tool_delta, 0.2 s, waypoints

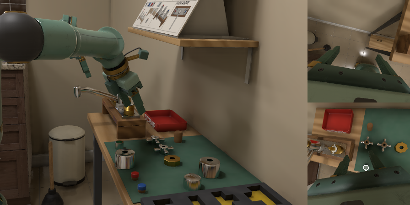R -46 267 966, 34 86 38, 64 8 -76, 59. L -279 266 1475, 33 94 10, 29 0 -96, 110. Base. Camera 385, 1 25 97, 100 -4 0

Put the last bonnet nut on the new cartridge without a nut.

R486547510514502472497 L500500500500500500500 B500500500
